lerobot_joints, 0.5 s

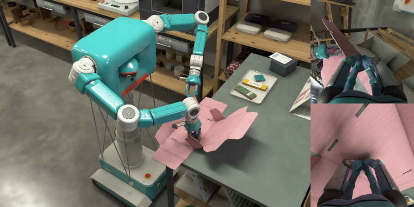R joints 70 23 -66 71 76 -79 -34, 512 -45 13, 0 16 -99, -4 99 16, 0, tips 0 -4 120, 5 0 120, 0 5 120, -5 0 121. L joints 44 75 -73 128 67 -19 39, 361 165 41, 27 -73 -63, -82 17 -55, 0, tips 0 6 124, 8 0 124, 0 -6 124, -8 0 124. Torso joints 421. Base. Camera 1095 -1045 1206, -48 59 -65, 80 59 -6
{"right_j1.pos": 69.5, "right_j2.pos": 22.8, "right_j3.pos": -66.0, "right_j4.pos": 71.0, "right_j5.pos": 75.5, "right_j6.pos": -78.9, "right_j7.pos": -34.0, "right_grip.pos": 0, "right_thumb_x.pos": 0.0, "right_thumb_y.pos": -4.5, "right_thumb_z.pos": 120.0, "right_index_x.pos": 5.3, "right_index_y.pos": 0.0, "right_index_z.pos": 120.5, "right_middle_x.pos": 0.0, "right_middle_y.pos": 4.7, "right_middle_z.pos": 119.8, "right_ring_x.pos": -5.1, "right_ring_y.pos": 0.0, "right_ring_z.pos": 120.7, "left_j1.pos": 44.2, "left_j2.pos": 74.6, "left_j3.pos": -73.3, "left_j4.pos": 128.4, "left_j5.pos": 67.2, "left_j6.pos": -19.3, "left_j7.pos": 39.1, "left_grip.pos": 0, "left_thumb_x.pos": 0.0, "left_thumb_y.pos": 6.3, "left_thumb_z.pos": 123.7, "left_index_x.pos": 7.6, "left_index_y.pos": 0.0, "left_index_z.pos": 124.3, "left_middle_x.pos": 0.0, "left_middle_y.pos": -6.1, "left_middle_z.pos": 124.3, "left_ring_x.pos": -7.8, "left_ring_y.pos": 0.0, "left_ring_z.pos": 123.9, "t1.pos": 421.2, "forward.pos": 0.0, "left.pos": 0.0, "turn_left.pos": 0.0}

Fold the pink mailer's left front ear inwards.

{"right_j1.pos": 68.8, "right_j2.pos": 22.4, "right_j3.pos": -66.5, "right_j4.pos": 70.3, "right_j5.pos": 75.5, "right_j6.pos": -78.6, "right_j7.pos": -34.4, "right_grip.pos": 0, "right_thumb_x.pos": 0.0, "right_thumb_y.pos": 22.5, "right_thumb_z.pos": 96.5, "right_index_x.pos": -31.1, "right_index_y.pos": 0.0, "right_index_z.pos": 80.7, "right_middle_x.pos": 0.0, "right_middle_y.pos": -32.0, "right_middle_z.pos": 81.2, "right_ring_x.pos": 33.0, "right_ring_y.pos": 0.0, "right_ring_z.pos": 79.1, "left_j1.pos": 60.1, "left_j2.pos": 65.7, "left_j3.pos": -73.5, "left_j4.pos": 121.4, "left_j5.pos": 76.1, "left_j6.pos": -40.7, "left_j7.pos": 42.1, "left_grip.pos": 0, "left_thumb_x.pos": 0.0, "left_thumb_y.pos": 2.3, "left_thumb_z.pos": 120.8, "left_index_x.pos": 0.0, "left_index_y.pos": 0.0, "left_index_z.pos": 120.3, "left_middle_x.pos": 0.0, "left_middle_y.pos": 1.4, "left_middle_z.pos": 120.3, "left_ring_x.pos": -0.1, "left_ring_y.pos": 0.0, "left_ring_z.pos": 120.5, "t1.pos": 420.8, "forward.pos": 0.1, "left.pos": 0.0, "turn_left.pos": 0.0}
